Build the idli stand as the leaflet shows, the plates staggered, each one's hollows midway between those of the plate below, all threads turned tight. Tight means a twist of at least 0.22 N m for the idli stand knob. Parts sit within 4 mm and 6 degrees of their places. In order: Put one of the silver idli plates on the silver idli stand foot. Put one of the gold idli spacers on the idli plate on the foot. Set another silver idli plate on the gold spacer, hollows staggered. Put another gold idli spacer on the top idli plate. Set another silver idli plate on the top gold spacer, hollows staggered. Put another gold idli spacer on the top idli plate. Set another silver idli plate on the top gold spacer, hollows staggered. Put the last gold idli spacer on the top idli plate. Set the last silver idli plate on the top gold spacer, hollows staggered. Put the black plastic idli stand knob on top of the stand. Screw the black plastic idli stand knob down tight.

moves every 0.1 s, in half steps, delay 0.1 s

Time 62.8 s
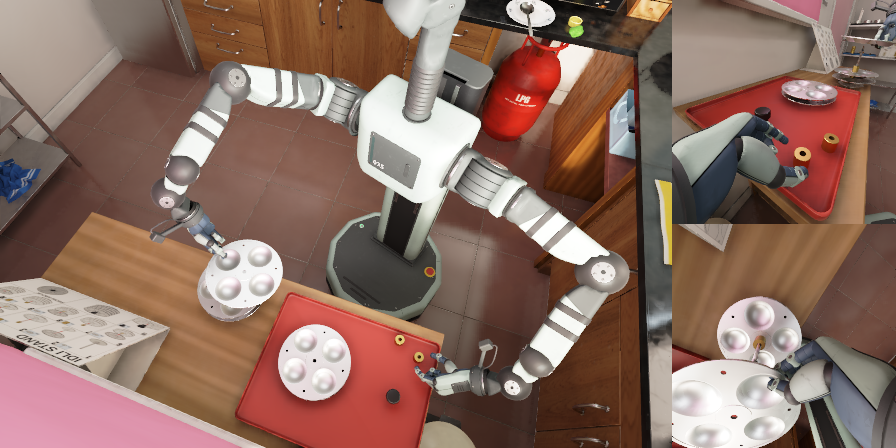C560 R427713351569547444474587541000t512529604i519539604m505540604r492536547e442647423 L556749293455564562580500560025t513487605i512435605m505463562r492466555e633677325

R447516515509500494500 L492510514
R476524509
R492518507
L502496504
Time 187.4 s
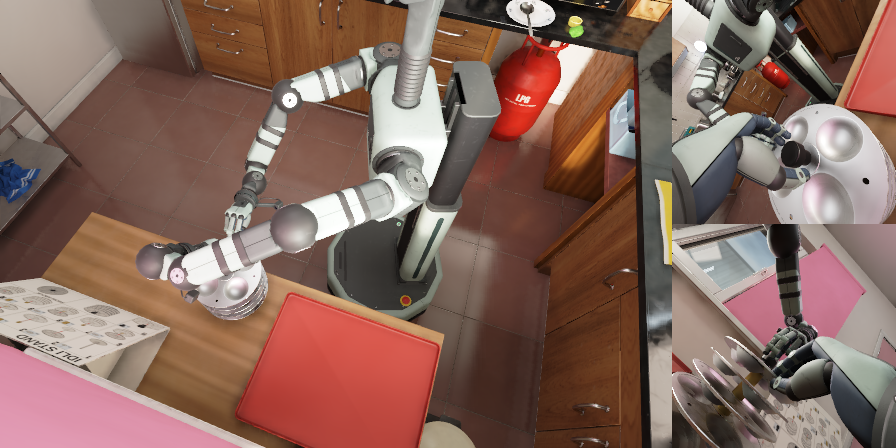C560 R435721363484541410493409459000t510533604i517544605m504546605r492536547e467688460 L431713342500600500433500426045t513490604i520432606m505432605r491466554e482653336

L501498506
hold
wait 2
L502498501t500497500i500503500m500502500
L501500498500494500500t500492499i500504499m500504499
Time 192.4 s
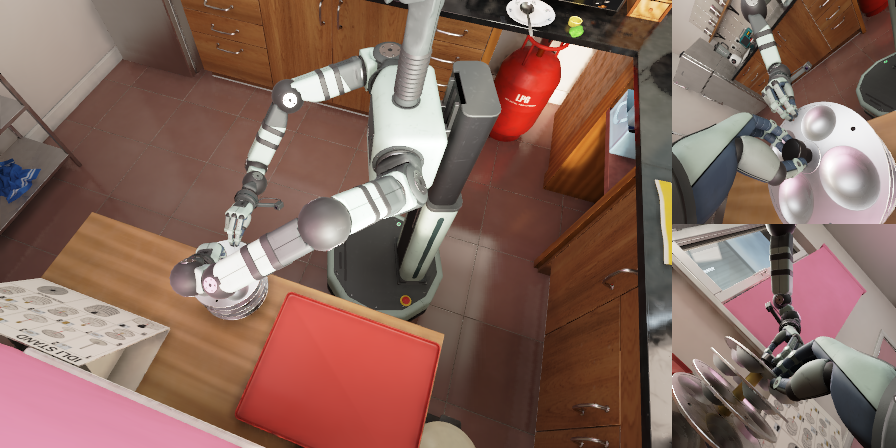C560 R435722363484541410493409459000t510533604i517544605m504546605r492536547e468688460 L430714342499600500511500401024t517479604i519440605m504443605r491465547e496639330

L504502501t496486496i500510498m501507498
L503498500t502500500i499500500m500501500r500501500
Lt502500500i500499500m500499500
L503496500500502500500t502501500
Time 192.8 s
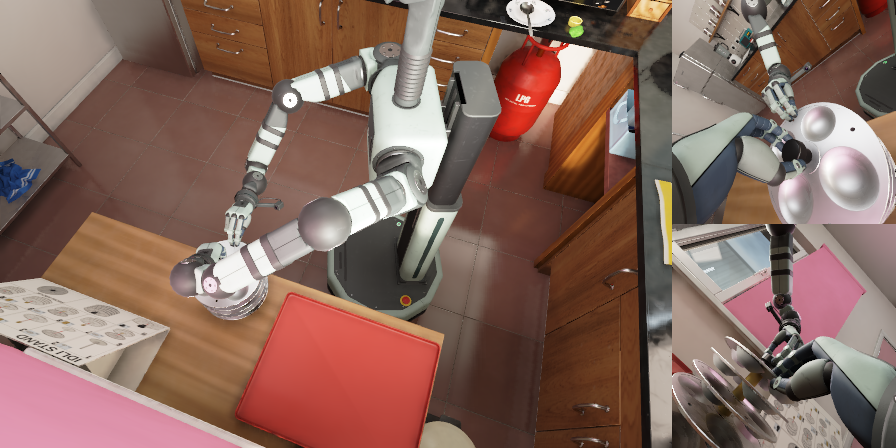C560 R435722363484541410493409459000t510533604i517544605m504546605r492536547e468688460 L430713342500600500511500401027t516480604i519438606m504442605r491465547e496640330

L503496502i500500499
Lt500501500m500499500
L503498502t500505500i500496500m500496500r500500501
Lt498509500i500491500m501491499r500501504
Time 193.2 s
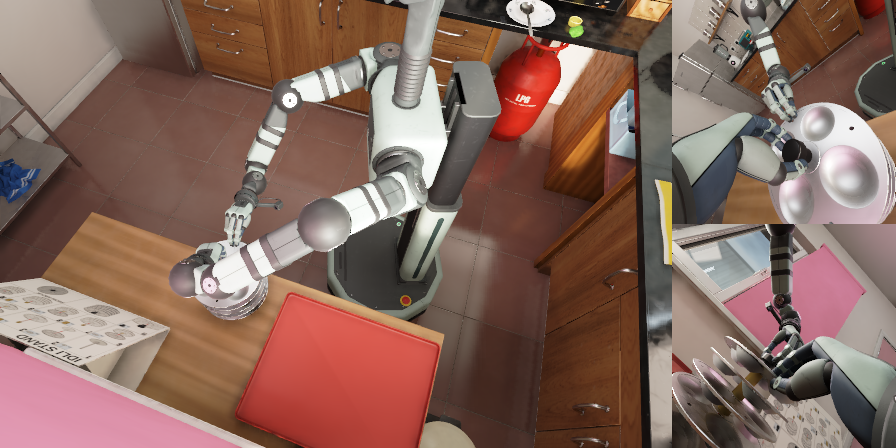C560 R435722363484541410493409459000t510533604i517544605m504546605r492536547e467688460 L431713342499600500510500401030t517481604i519437605m503440605r491465547e496639330

Lt497508500i501492500m501490499r500501505
Lt496505500i501497500m502495500r500501505
R502498501500500500500 Li501501500r500500504
Li500503500r500500503
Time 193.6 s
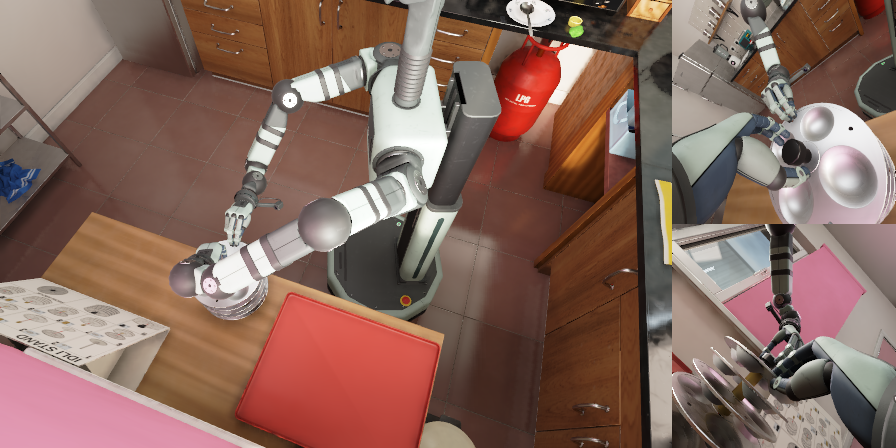C560 R435721363484541410493409459000t510533604i517544605m504545605r492536547e467688460 L431713342499600500510500401045t514489604i520430605m505431605r491466553e496639330

Li500502500r500500502
hold
Rt501522490i500489495m501489494 Lt500501500i500499500m500499500r500500501
R502500501t500509497i500496498m500495498 Lt500503500i500497500m500497500
R502502501503500500500t500499500i499500500m499500500 L503494502
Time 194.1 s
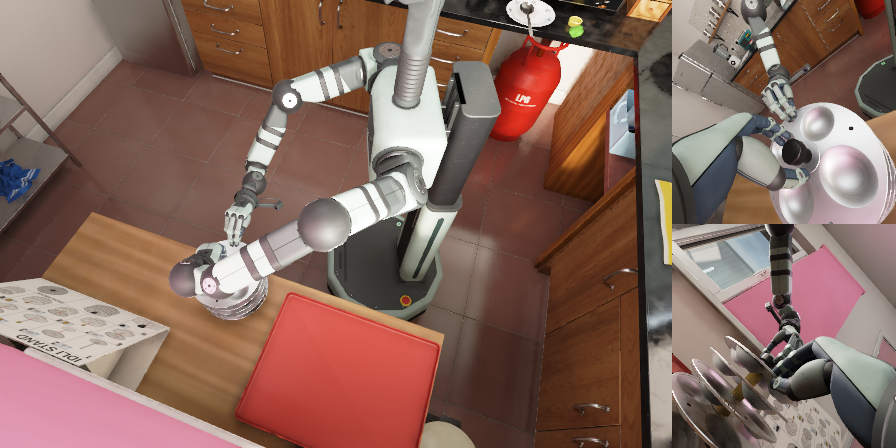C560 R435721363484541410493409460000t510533604i518544605m506545605r492536547e467688460 L431713342500600500510500401045t513490604i520432605m505431605r491466555e496639330

Ri499501500m498501500 L503478502
Ri499501500m499501500 L504458501
R502500501t500499500m499501500 L518440496
Rt500498500i500501500m499503500 L534428491
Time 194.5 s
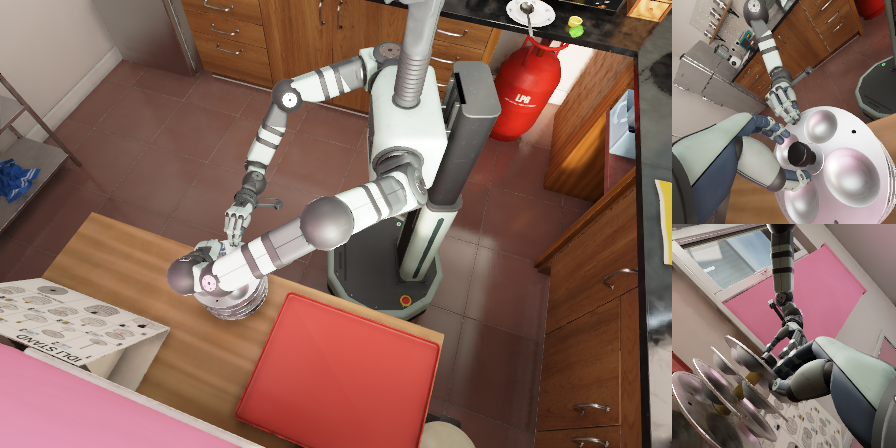C560 R435722363484542411493409459003t510531604i516547605m504547605r492536547e467688460 L431707341499600500510500401050t513492604i520429605m506429605r491466555e500636330

R504498515t501494500i500506500m500507500r500499502 L549428484
R508496533t502492500i501510500m500510500r500499504 L559436481
R509482549t502494500i503509499m501507500r500499504e487476545 L551452485
R512466558t502499500i502502500m502500500r500499505 L536466492
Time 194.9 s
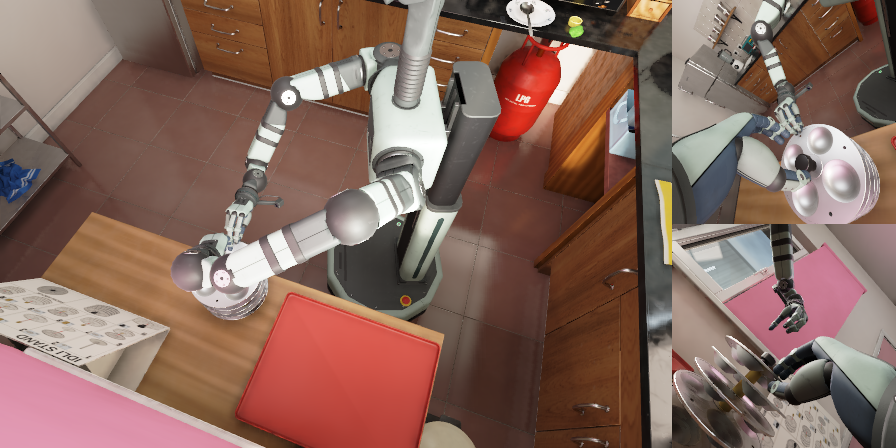C560 R435722366484542411493409458013t511526604i517552605m503553605r492535548e467686462 L440694338499600500511500401050t513492604i520429605m506429605r491466555e509630329

R512446558t501498500i502501500m502501500r500499505 L520482497
R511430553t501495500i501504500m501504500
R508426546t500491500i501508500m500509500 L503498500
R508434540t500489500i501511500m500510500r500500501
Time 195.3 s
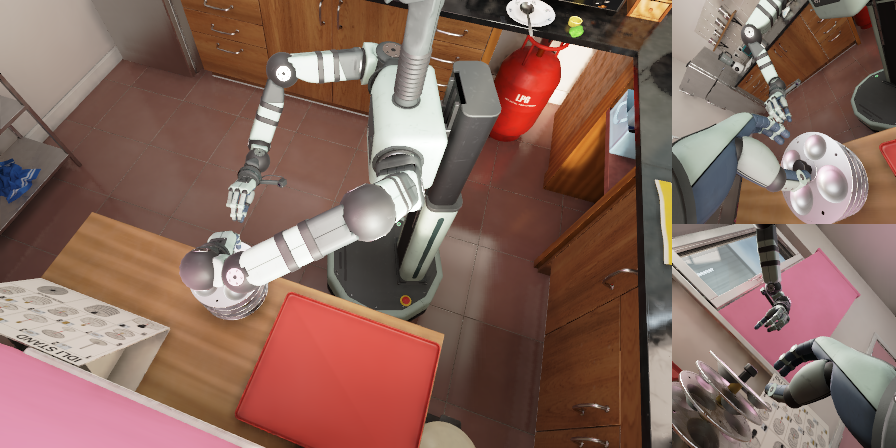C560 R438709379484542411492409458024t512522604i519558605m505558605r492534555e465669474 L445690336500600500511500401050t513492604i520429605m506429605r491466555e514628329

R509450532t500488500i500511500m500511500
R506466522i500508500
R503480512
hold
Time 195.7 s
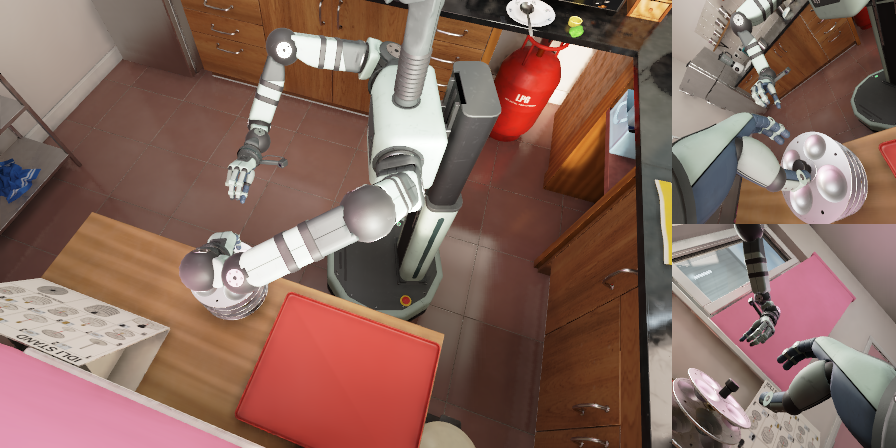C560 R439700385484542411492409458048t512509604i520570605m505570605r492534555e466661478 L445690336500600500511500401050t513492604i520429605m506429605r491466555e514628329

hold
R503500502
hold
hold
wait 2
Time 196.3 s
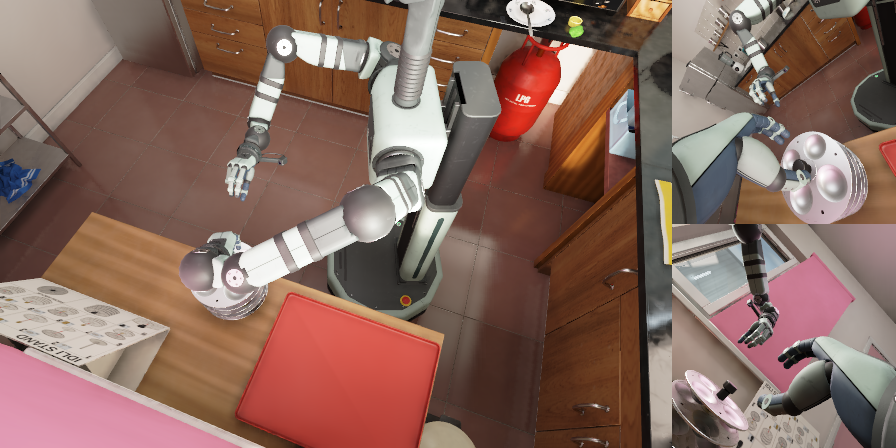C560 R439699385484542411492409458050t512508604i520570605m505570605r492534555e466661479 L445690336500600500511500401050t513492604i520429605m506429605r491466555e514628329

hold
R500498503
hold
hold
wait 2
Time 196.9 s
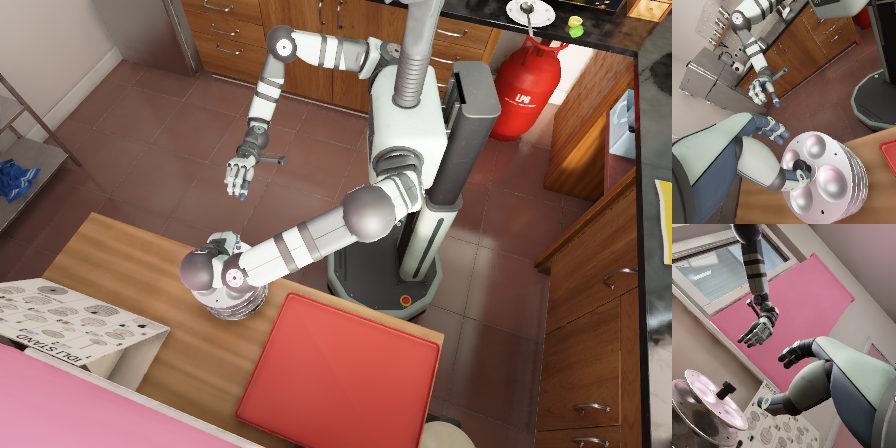C560 R439699385484542411492409458050t512508604i520570605m505570605r492534555e466661479 L445690336500600500511500401050t513492604i520429605m506429605r491466555e514628329

hold
hold
hold
hold
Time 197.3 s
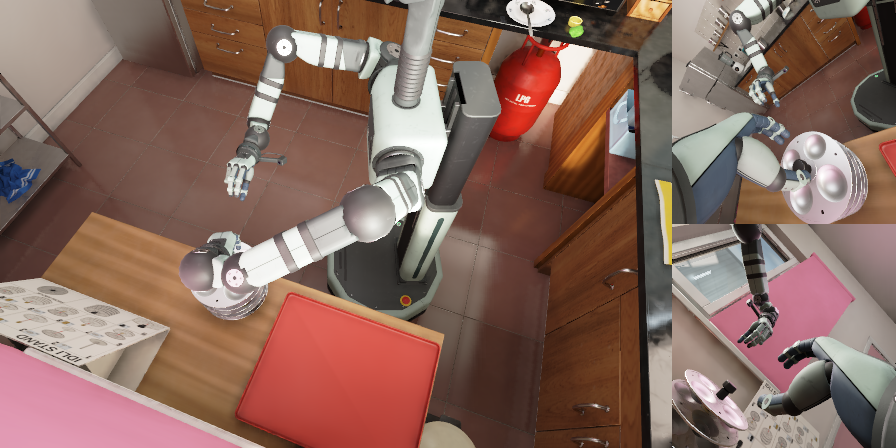C560 R439699385484542411492409458050t512508604i520570605m505570605r492534555e466661479 L445690336500600500511500401050t513492604i520429605m506429605r491466555e514628329

hold
hold
hold
hold
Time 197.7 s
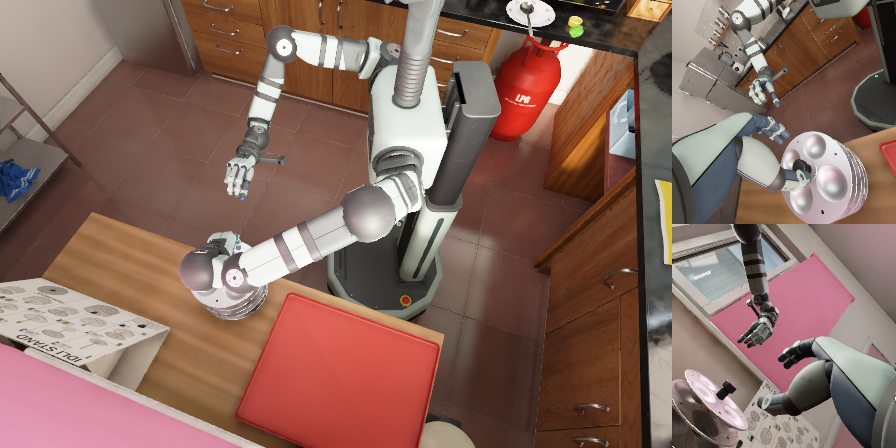C560 R439699385484542411492409458050t512508604i520570605m505570605r492534555e466661479 L445690336500600500511500401050t513492604i520429605m506429605r491466555e514628329

done
